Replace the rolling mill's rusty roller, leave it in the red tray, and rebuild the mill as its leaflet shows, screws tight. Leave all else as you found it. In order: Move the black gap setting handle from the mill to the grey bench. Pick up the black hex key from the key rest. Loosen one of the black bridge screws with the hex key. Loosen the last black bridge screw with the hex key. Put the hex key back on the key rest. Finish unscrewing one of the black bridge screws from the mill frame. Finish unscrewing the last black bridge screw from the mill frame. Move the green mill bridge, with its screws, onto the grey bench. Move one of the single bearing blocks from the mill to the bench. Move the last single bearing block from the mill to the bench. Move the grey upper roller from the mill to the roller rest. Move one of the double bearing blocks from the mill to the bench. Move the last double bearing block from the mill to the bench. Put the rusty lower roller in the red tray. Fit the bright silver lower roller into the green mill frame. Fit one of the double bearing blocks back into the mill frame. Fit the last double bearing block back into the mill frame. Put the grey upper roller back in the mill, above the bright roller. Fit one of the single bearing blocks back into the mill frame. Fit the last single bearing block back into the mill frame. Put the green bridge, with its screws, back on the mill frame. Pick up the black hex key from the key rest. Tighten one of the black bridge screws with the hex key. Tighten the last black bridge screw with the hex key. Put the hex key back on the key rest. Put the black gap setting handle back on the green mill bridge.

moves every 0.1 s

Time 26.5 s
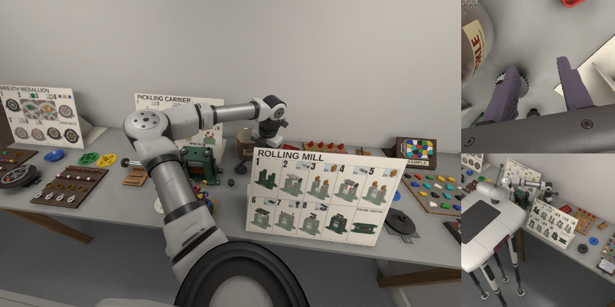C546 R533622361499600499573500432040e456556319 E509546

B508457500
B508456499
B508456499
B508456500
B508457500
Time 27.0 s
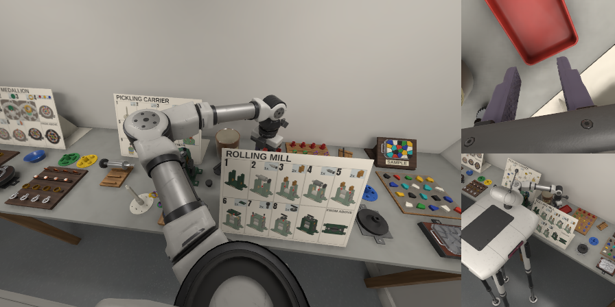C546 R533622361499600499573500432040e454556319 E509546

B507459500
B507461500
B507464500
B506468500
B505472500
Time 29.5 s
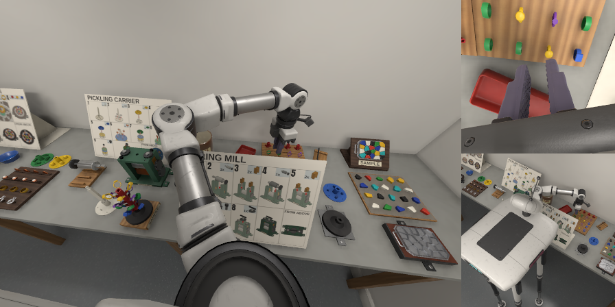C546 R549614364499600499519500402018e468556326 E509546

R516492504500519500500
R517491504500519500500
R517491504500519500500
R517491503500519499500
R516492503500518499500
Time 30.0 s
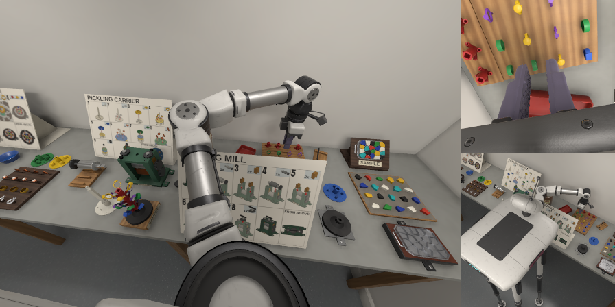C546 R558609366499600499484499401018e476556329 E509546

R516491504501518500500
R517491504501519500500
R517491503500519500500
R517492503500519500500
R517492504500519500500
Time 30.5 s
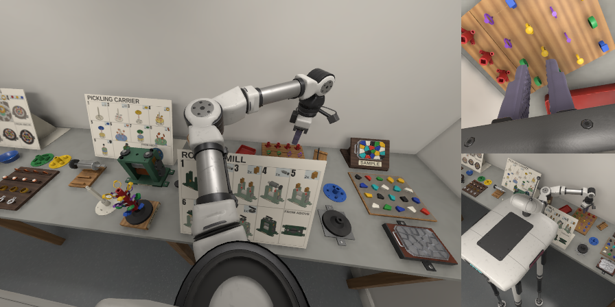C546 R567605368500600500452500412018e485555331 E509546

R516491504500519500500
R517491503500519500500
R517492503500519500500
R517493504500519500500
R517493504500519500500
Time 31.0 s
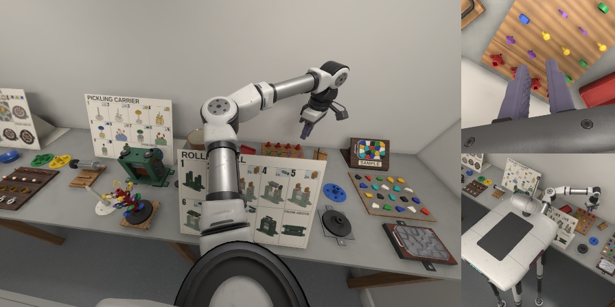C546 R576600370499600500424499435018e495555333 E509546

R518494504500519500500
R518494503500519499500
R517495503500519499500
R517495504501519500500
R518496504501518500500
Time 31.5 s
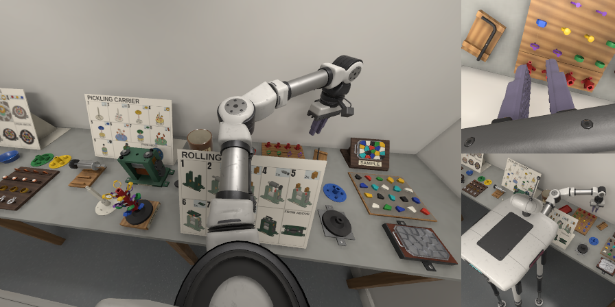C546 R585597372500600500406500465018e505555333 E509546

R518496504500518500500
R518497504500519500500
R518498504500519500500
R518498504500519500500
R518498504500519500500
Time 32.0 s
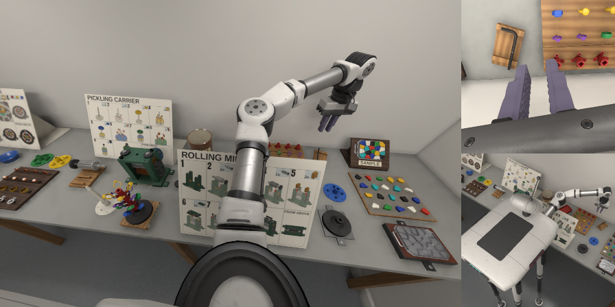C546 R594595374500600500400500499018e517555332 E509546

R519499504500519500500
R519500503500519500500
R518500503501519499500
R517500504501518499500
R515500504500515500500
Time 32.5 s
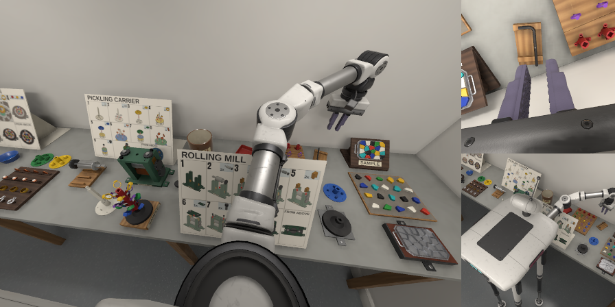C546 R603595376500600500405500530018e529556329 E509546

R512500502500511500500
R506500501500506500500
hold
hold
hold
R501500500
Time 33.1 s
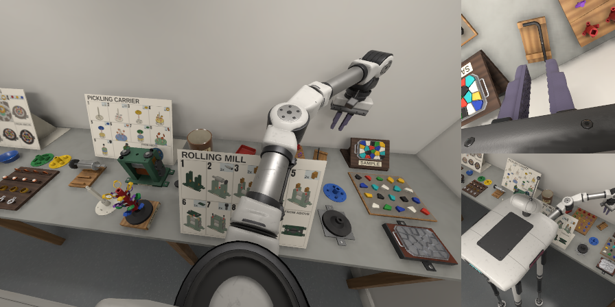C546 R607595377500600500410500543018e534556328 E509546

Re499493498
Re499486496
Re499481494
Re501483494
Re501483493
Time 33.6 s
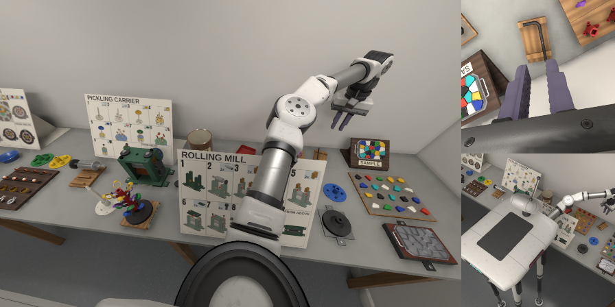C546 R607595377500600500410500543018e534550326 E509546

R501500499e502484493
Re503484492
Re505485491
Re506486491
R500500500e506487491
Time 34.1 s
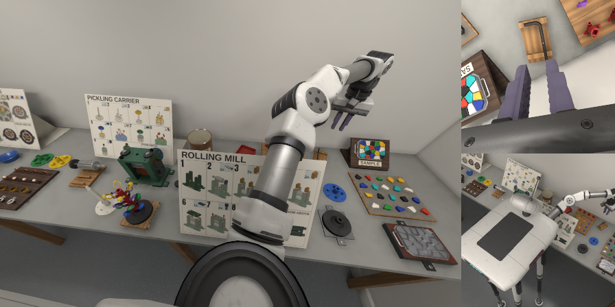C546 R607595377500600500410500543018e536542321 E509546

Re507488491
hold
hold
hold
R499511501
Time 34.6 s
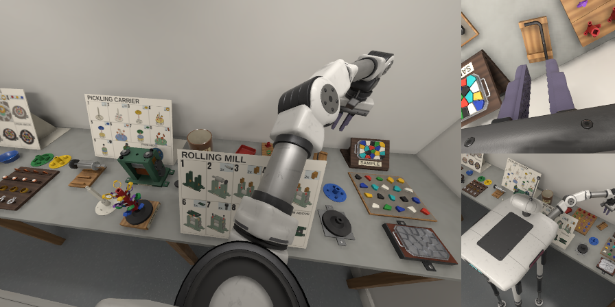C546 R607595377500600500410500543018e538539319 E509546

R499523500e493508507
R500535500e489516512
R500540501e488523515
R499543501e488527516
R499541501e491524512
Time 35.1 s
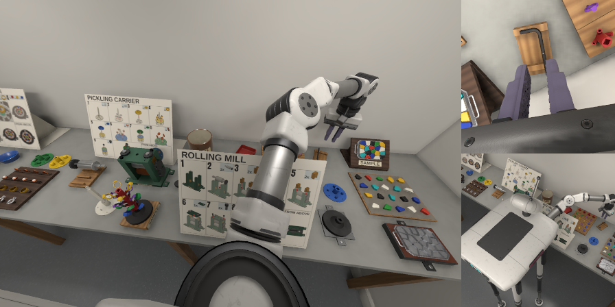C546 R607613377500600500410500543018e533548325 E509546

R500534500e494517507
R500525500
R500513500
R500504500
hold
hold
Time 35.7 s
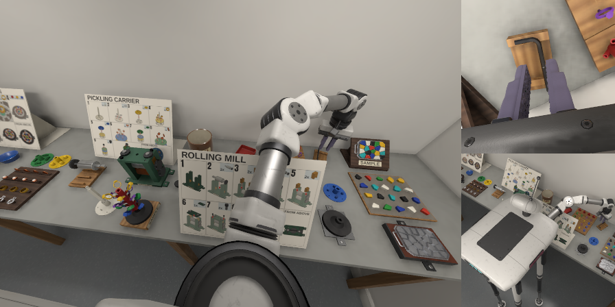C546 R607624377500600500410500543018e532553328 E509546

hold
Re504490495
R501500499e508484491
R501500499e510484490
Re509487491
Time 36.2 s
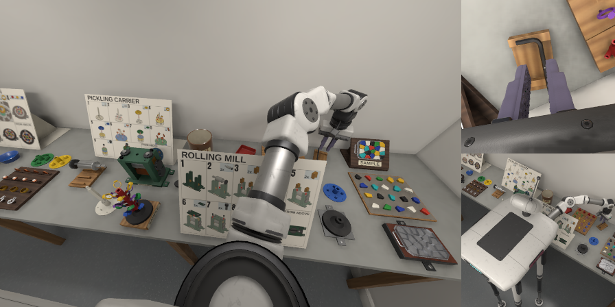C546 R607624377500600500410500543018e535549325 E509546

Re509488491
hold
hold
hold
R500513502500501500500
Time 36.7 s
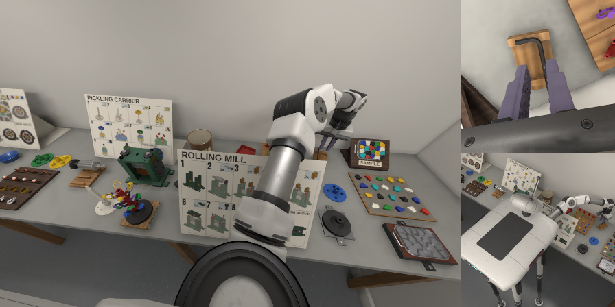C546 R607624377500600500410500543018e538546323 E509546

R500525504500502500500e497519508
R500533505500502500500e495528512
R499534505e495529511
R499530503501501500500e496525509
R500523501e497520507
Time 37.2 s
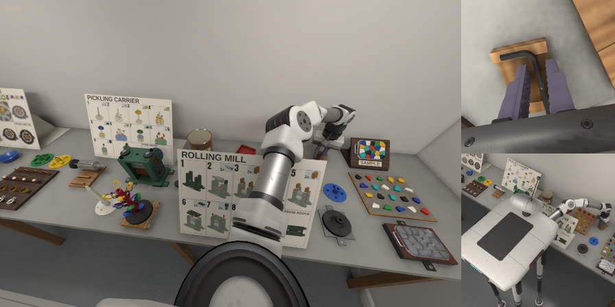C546 R607640379500600500411500546018e536558327 E509546

R500513500e499512505
R500505500
hold
hold
R500500500500500500482
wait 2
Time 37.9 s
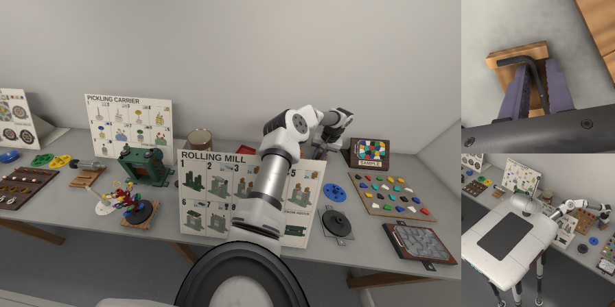C546 R607643379500600501411500545018e535561328 E509546

hold
hold
hold
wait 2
R500486500e496497501
R499471500e493491501
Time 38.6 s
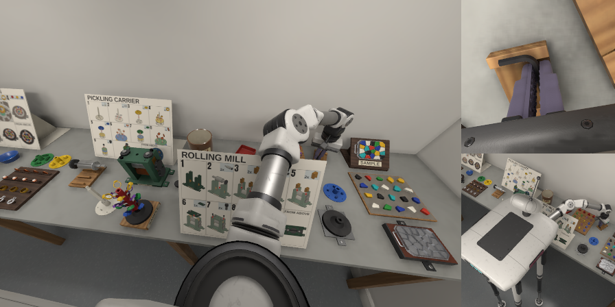C546 R607641379500600501411500546006e535561328 E509546

R492462499500498500500
R483463497500495500500e477478502
R468471493500491500500e460476505
R454481490499487500500e446478506
R447486489499486500500e438487506
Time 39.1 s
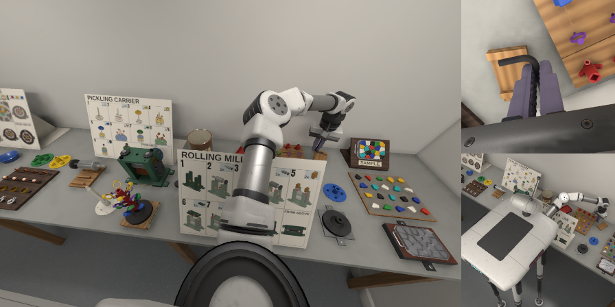C546 R594625376500600501406500534006e518549330 E509546

R446487488499486500500e438497505
R446487488499485501500e437505502
R446487489500485500500e440503497
R446488489500485500500e442501492
R446488489499485500500e447500489
